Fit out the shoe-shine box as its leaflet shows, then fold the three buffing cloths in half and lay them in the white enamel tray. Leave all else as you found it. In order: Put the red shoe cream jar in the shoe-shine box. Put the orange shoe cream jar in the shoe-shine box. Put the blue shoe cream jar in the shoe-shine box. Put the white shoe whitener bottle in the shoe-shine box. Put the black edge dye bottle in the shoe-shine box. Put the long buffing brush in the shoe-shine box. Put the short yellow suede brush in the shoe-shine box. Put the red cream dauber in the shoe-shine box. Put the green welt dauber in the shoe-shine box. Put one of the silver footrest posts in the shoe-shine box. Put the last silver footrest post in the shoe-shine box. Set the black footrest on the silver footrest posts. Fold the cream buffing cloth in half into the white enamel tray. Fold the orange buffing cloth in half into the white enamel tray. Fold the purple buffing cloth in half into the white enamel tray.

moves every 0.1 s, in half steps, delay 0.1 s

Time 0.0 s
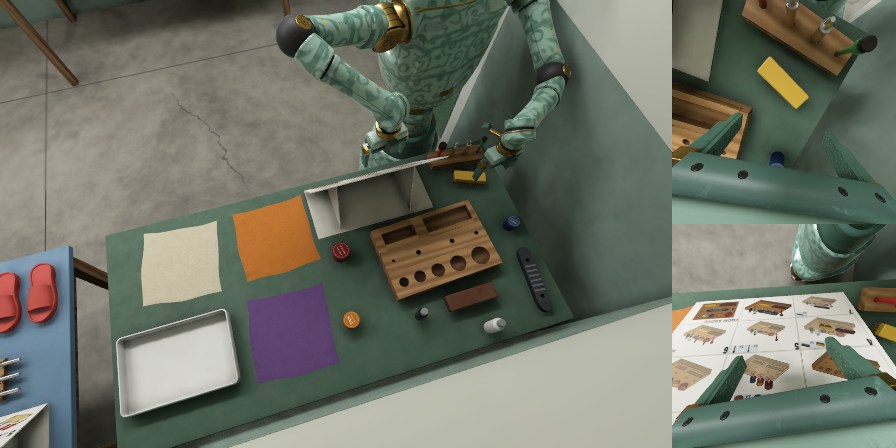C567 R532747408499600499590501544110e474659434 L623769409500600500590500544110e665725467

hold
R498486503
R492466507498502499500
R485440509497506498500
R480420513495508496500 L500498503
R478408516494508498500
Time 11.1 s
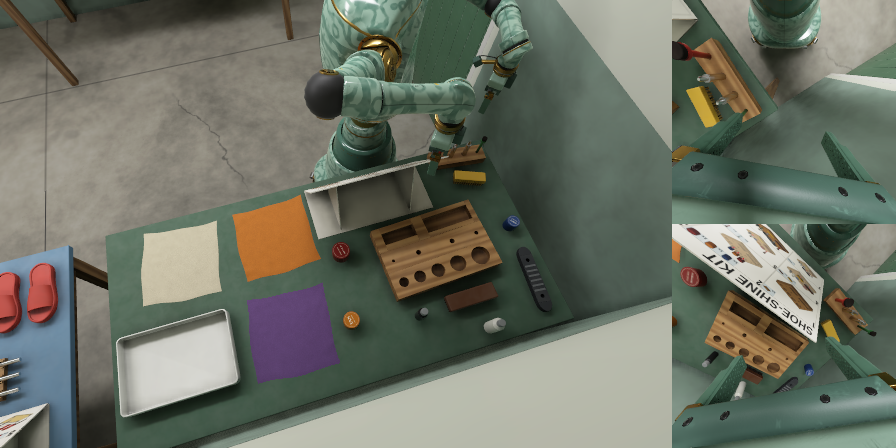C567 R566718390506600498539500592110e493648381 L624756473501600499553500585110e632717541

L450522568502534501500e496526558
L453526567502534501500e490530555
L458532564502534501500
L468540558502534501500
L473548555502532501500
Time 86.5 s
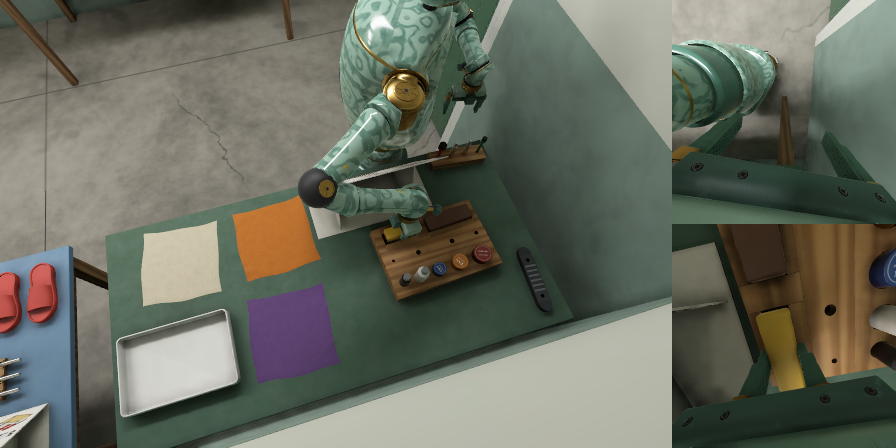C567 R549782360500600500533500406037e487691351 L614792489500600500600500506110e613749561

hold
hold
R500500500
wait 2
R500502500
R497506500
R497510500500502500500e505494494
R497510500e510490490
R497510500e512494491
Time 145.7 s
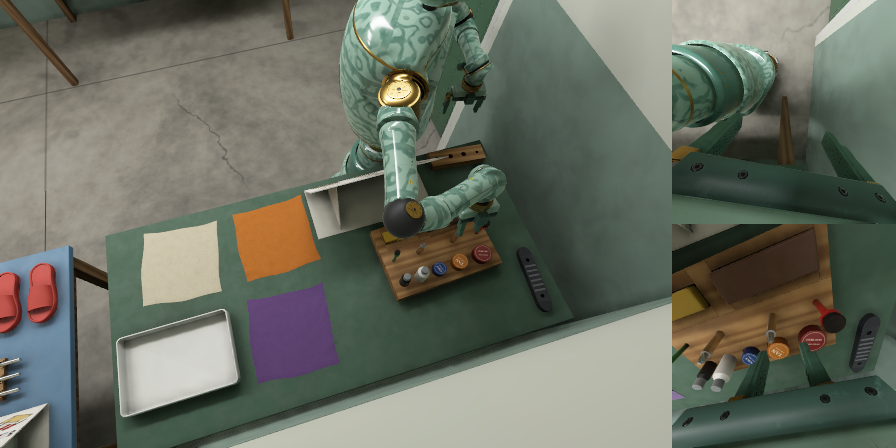C567 R599765353506597475597500523043e536690332 L614792489500600500600500506110e613749561

R588496464
R586496463500500500505e570486508
R586504463498500499500
R584516463497502498506
R580528465
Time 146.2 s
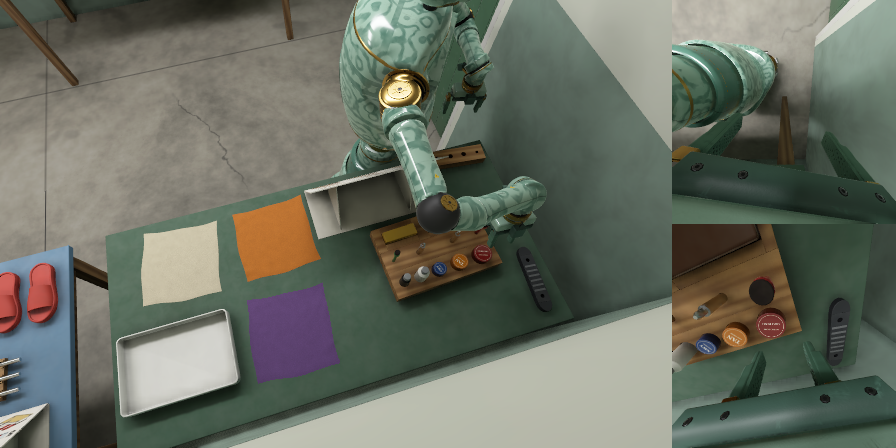C567 R622765343505597475597501523053e555687334 L614792489500600500600500506110e613749561

R575538465497502498505
R575544465495502496500
R577546466495502496506
R577544466
R575544465495502496500
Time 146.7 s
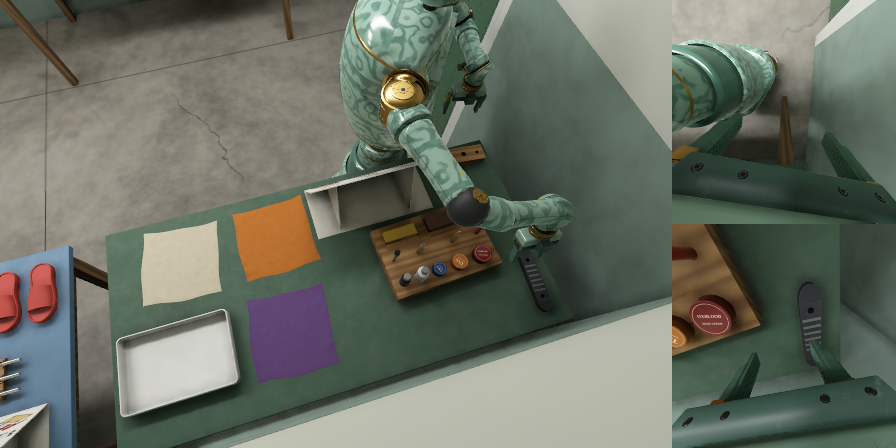C567 R642775335505596473598501521070e573693341 L614792489500600500600500506110e613749561

R562536469
R544526479
R524514488
R509506495497500498503
R501500498
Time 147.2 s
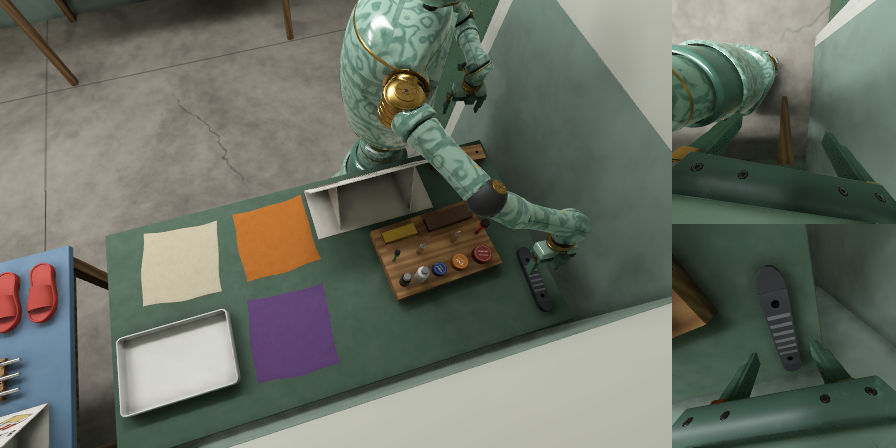C567 R656783329506596471598500519070e587701351 L614792489500600500600500506110e613749561

hold
hold
hold
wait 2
R500510497500500500497
R500522493500500500493
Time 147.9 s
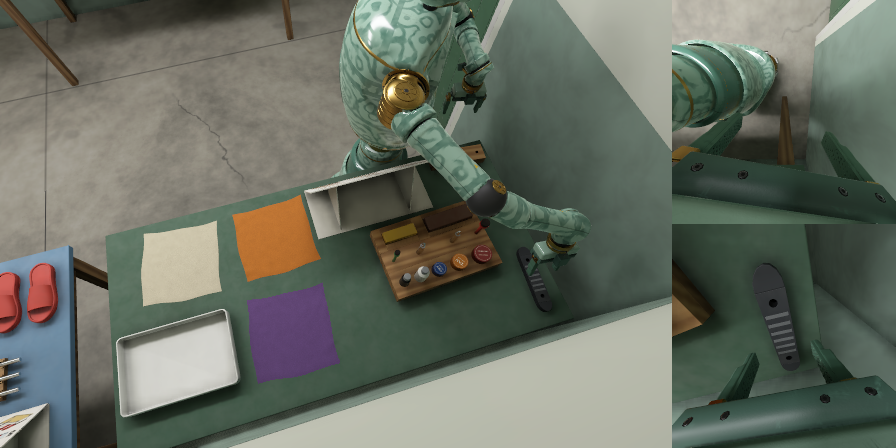C567 R656783328506595470598499519073e587701351 L614792489500600500600500506110e613749561

R500536490
R501542488500500500495
R500548490
R500546493500500500497
R500538497
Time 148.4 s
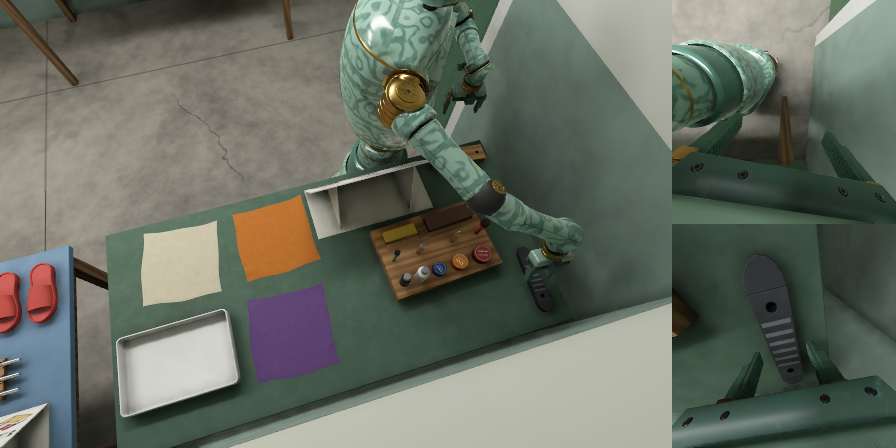C567 R656794326506595470598500519058e589708354 L614792489500600500600500506110e613749561

R501526498
R500512500
hold
hold
hold
R500498500500500500460
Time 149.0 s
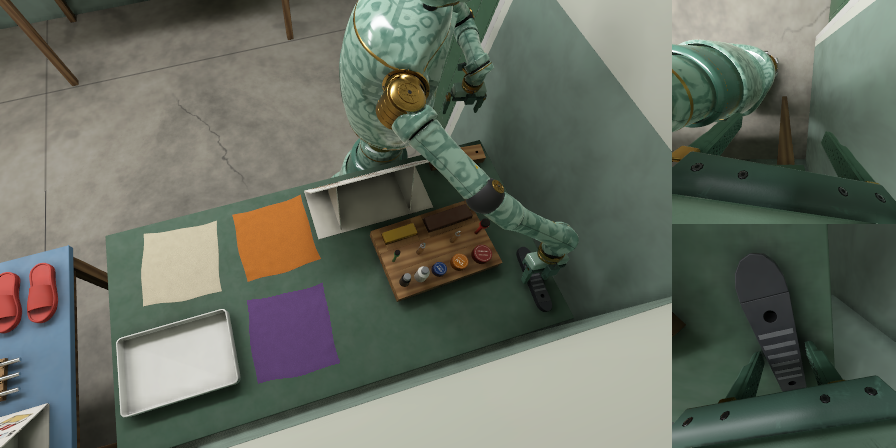C567 R657799325506595470598500519058e591713358 L614792489500600500600500506110e613749561

R499500502500500500460
R499500502500500500460
hold
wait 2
R498480503
R495458506
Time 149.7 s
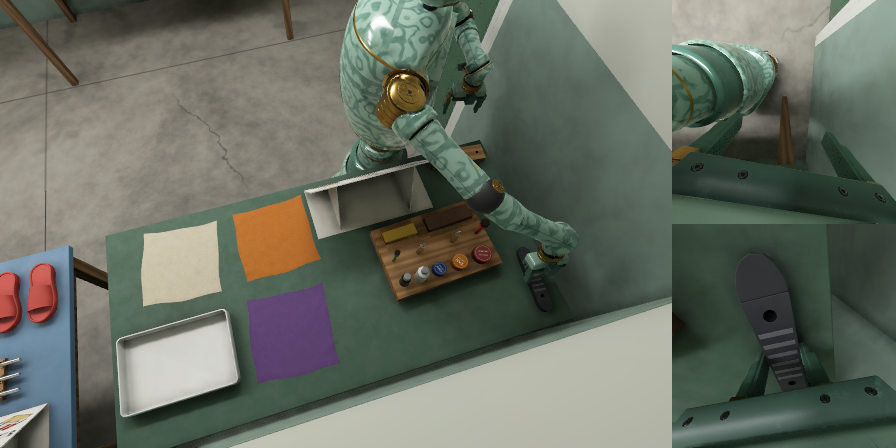C567 R657798325506595470598500519042e591713358 L614792489500600500600500506110e613749561

R493430510
R487414513
R476408515500506500500
R467414517500512500500
R455420519499518502500
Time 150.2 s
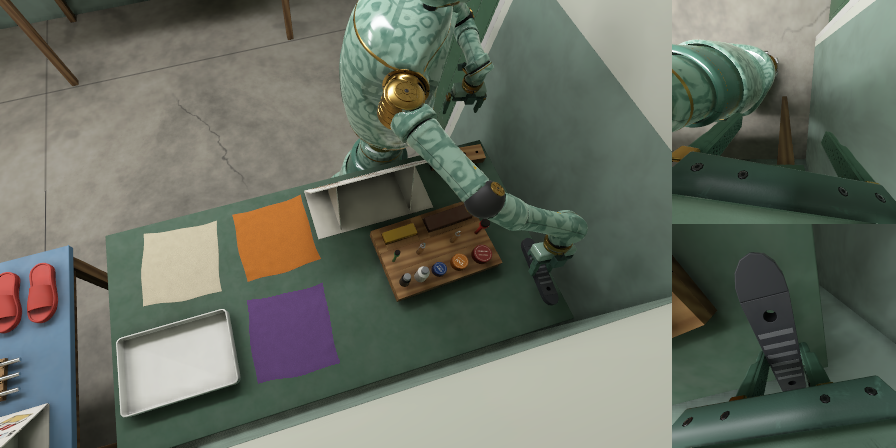C567 R654782328506595470598499518042e585700349 L614792489500600500600500506110e613749561

R450422519500520503500
R446428521502522501500
R446436521502522501500
R443452519500526500500
R441470518499532502500
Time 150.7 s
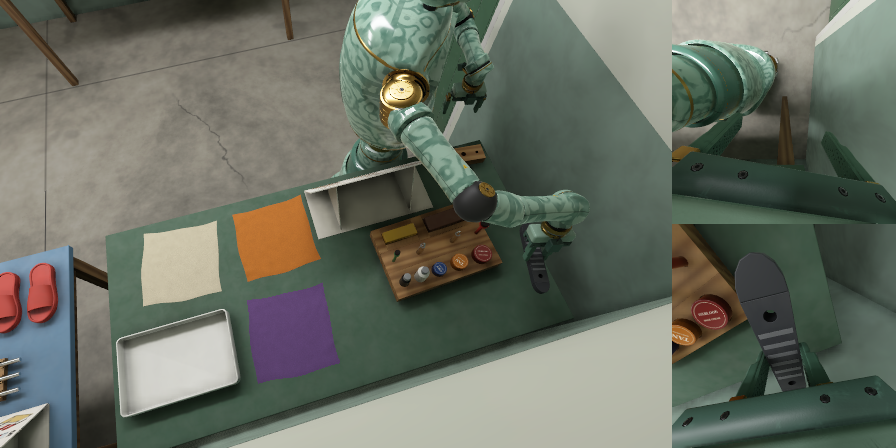C567 R641764333501595470600500501042e573687341 L614792489500600500600500506110e613749561

R439486516500534503500
R438494515502534501500
R438496515500536500500
R438496515500536500500
R439496516500534500500
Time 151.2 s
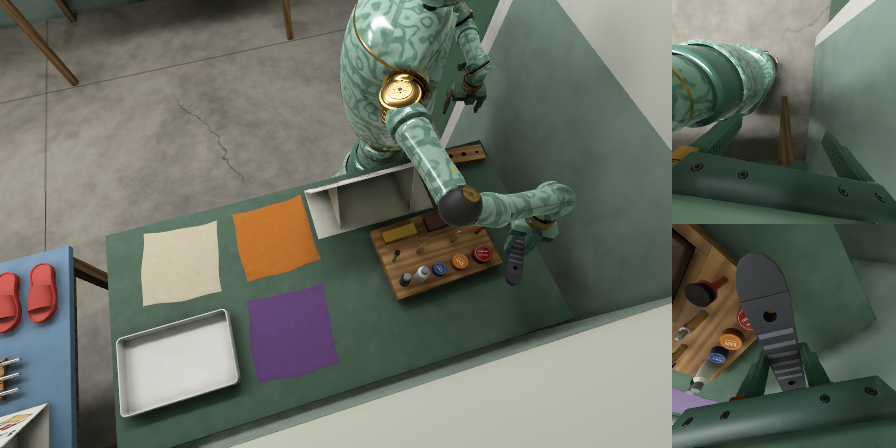C567 R626760337492595471596500472042e564685337 L614792489500600500600500506110e613749561

R438496518500534500500
R438496518499534502500
R438498515500536503500
R439498516502536501500
R439498516500534500500
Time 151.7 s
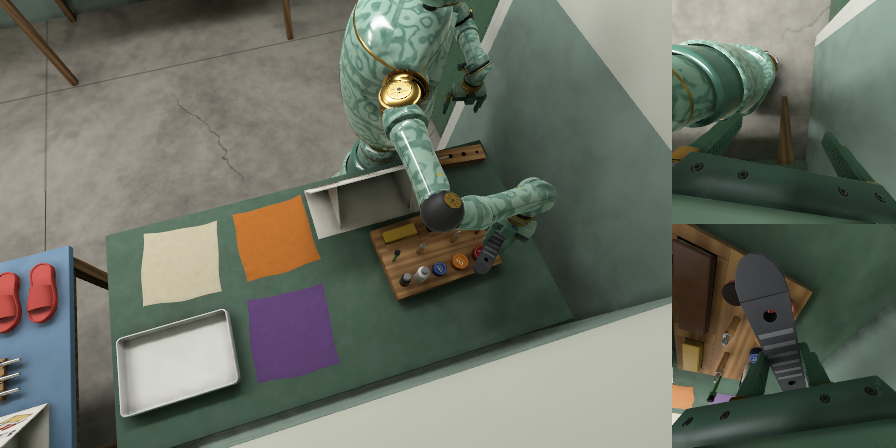C567 R610760341483595474583500444042e554686334 L614792489500600500600500506110e613749561

R438496518500534500500
R438496518500534500500
R441496518500534500500
R441498518500534503500
R441498518500534503500
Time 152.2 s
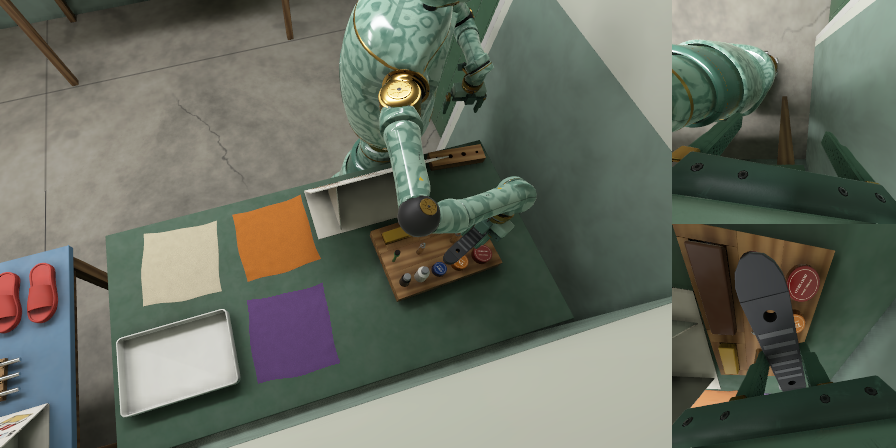C567 R594760345477595481562499421042e541688332 L614792489500600500600500506110e613749561

R440498519500534500500
R445504519500532500500
R452514516502528501500
R470524510500518503500
R486526505
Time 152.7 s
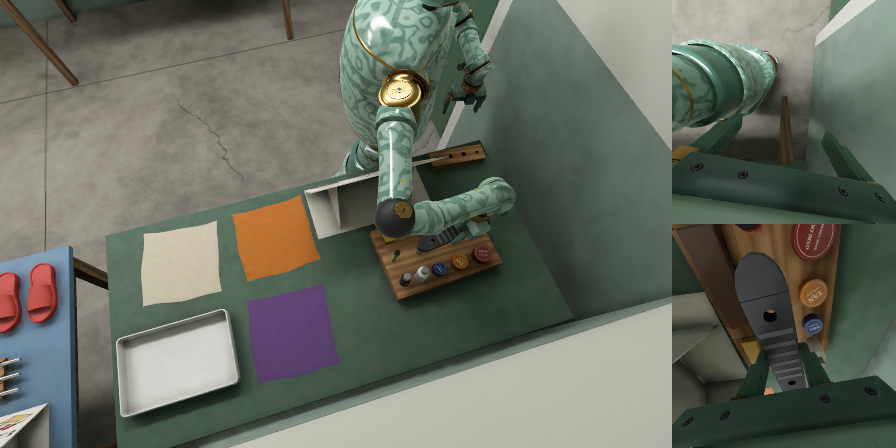C567 R580761349472595489537500407042e529691333 L614792489500600500600500506110e613749561

R497516500500500500500
R500504500
hold
hold
hold
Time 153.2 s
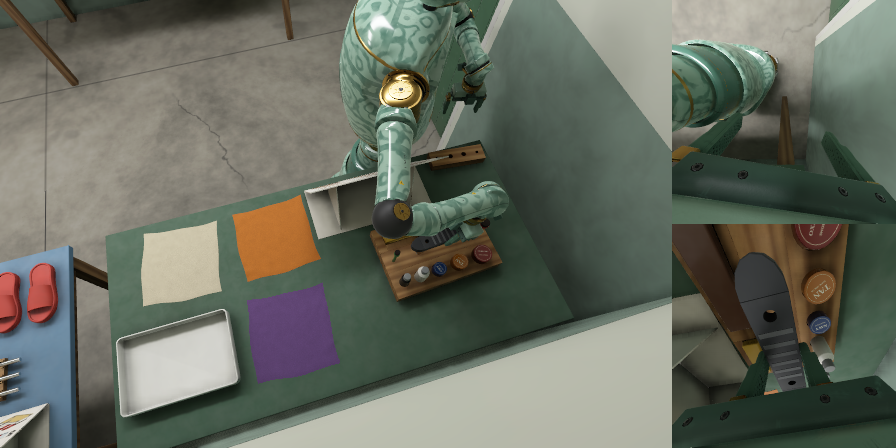C567 R578765350471595490534500406042e529692333 L614792489500600500600500506110e613749561

R499500502
R496504505498502499500
R496506505
R498508503
R499508502
R499510502
